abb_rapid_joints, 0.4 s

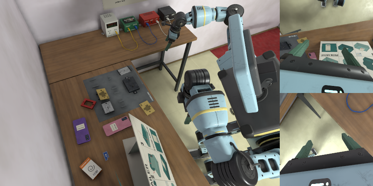R joints 68 115 -43 104 -73 62 7, 393 -621 108, 27 -5 -96, -19 -98 0, 98. L joints 154 16 -84 96 -61 100 -96, 430 22 268, 0 0 -100, 0 100 0, 110. Torso joints 272. Base. Camera 668 454 984, -5 -60 -80, -100 6 2
T_ROB_R: MoveAbsJ [68.3,115.1,-43.1,103.7,-73.1,62.5,7.4], vmax, fine, tool0;
T_ROB_R: g_MoveTo 98.0;
T_ROB_L: MoveAbsJ [153.7,16.5,-83.6,95.9,-60.9,100.5,-96.2], vmax, fine, tool0;
T_ROB_L: g_MoveTo 110.0;
Set_torso [272.2];
Set_base [0.0,0.0,0.0];

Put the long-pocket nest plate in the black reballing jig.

T_ROB_R: MoveAbsJ [68.1,115.0,-42.8,103.7,-73.2,62.6,7.6], vmax, fine, tool0;
T_ROB_L: MoveAbsJ [153.6,16.5,-83.6,95.8,-61.0,100.5,-96.4], vmax, fine, tool0;
Set_base [37.4,-0.3,6.7];
